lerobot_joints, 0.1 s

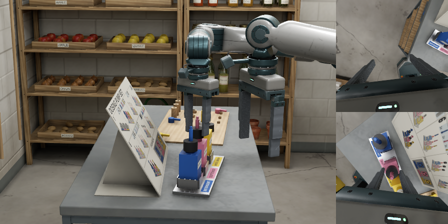R joints 94 28 -88 93 -87 94 -142, 639 -119 152, -1 0 -100, 45 -89 0, 54. L joints 106 42 -93 82 -79 99 -139, 674 312 254, 0 0 -100, 0 -100 0, 128. Torso joints 710. Base. Camera 1323 1401 679, -35 -90 -27, -93 36 0
{"right_j1.pos": 93.6, "right_j2.pos": 27.9, "right_j3.pos": -88.0, "right_j4.pos": 92.8, "right_j5.pos": -86.6, "right_j6.pos": 93.5, "right_j7.pos": -141.8, "right_grip.pos": 42, "left_j1.pos": 106.0, "left_j2.pos": 42.2, "left_j3.pos": -93.2, "left_j4.pos": 82.4, "left_j5.pos": -79.2, "left_j6.pos": 98.9, "left_j7.pos": -139.2, "left_grip.pos": 100, "t1.pos": 710.0, "forward.pos": 0.0, "left.pos": 0.0, "turn_left.pos": 0.0}

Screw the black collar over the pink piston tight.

{"right_j1.pos": 93.6, "right_j2.pos": 27.8, "right_j3.pos": -88.0, "right_j4.pos": 92.7, "right_j5.pos": -86.6, "right_j6.pos": 93.5, "right_j7.pos": -141.8, "right_grip.pos": 26, "left_j1.pos": 106.0, "left_j2.pos": 42.2, "left_j3.pos": -93.2, "left_j4.pos": 82.4, "left_j5.pos": -79.2, "left_j6.pos": 98.9, "left_j7.pos": -139.2, "left_grip.pos": 100, "t1.pos": 710.0, "forward.pos": 0.0, "left.pos": 0.0, "turn_left.pos": 0.0}
